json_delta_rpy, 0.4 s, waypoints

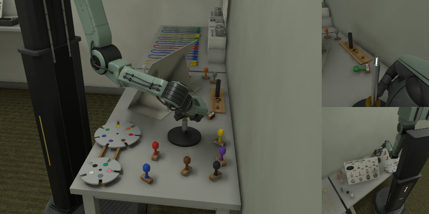R 489 90 97, -42 29 -86, 55 84 1, 10, tips 21 35 129, 24 74 131, 8 54 76, -13 52 68. Base. Camera 956 -895 728, -45 76 -47, 86 51 0

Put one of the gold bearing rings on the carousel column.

{"arm": {"position": {"x": -1.0, "y": 1.7, "z": -14.0}, "rotation": {"roll": -0.6, "pitch": -0.8, "yaw": -0.1}, "grip": 0.00, "thumb": {"thumb_x": 1.2, "thumb_y": 5.1, "thumb_z": -2.0}, "index": {"index_x": 1.0, "index_y": -5.5, "index_z": -2.5}, "middle": {"middle_x": 0.0, "middle_y": 0.0, "middle_z": -0.1}, "ring": {"ring_x": 0.0, "ring_y": -0.7, "ring_z": 0.4}}}
